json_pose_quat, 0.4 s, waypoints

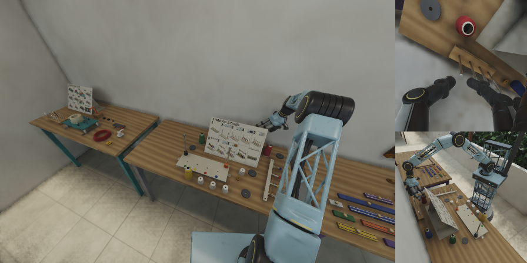R 868 -338 160, 22 12 -97, -18 98 8, 22, tips 0 -23 176, 30 124 157, 0 22 178, -30 120 161. Base. Camera 26 206 826, 77 3 -64, 3 -100 0
{"arm": {"position": [0.868, -0.338, 0.160], "rotation": [0.114, -0.084, 0.989, 0.049], "gripper": 0.022, "thumb": [0.000, -0.023, 0.176], "index": [0.030, 0.124, 0.157], "middle": [0.000, 0.022, 0.178], "ring": [-0.030, 0.120, 0.161]}, "base": [0.000, 0.000, 0.000]}

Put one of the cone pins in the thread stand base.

{"arm": {"position": [0.870, -0.335, 0.083], "rotation": [0.109, -0.111, 0.987, 0.052], "thumb": [0.000, -0.023, 0.175], "index": [0.030, 0.125, 0.157], "ring": [-0.030, 0.124, 0.157]}}
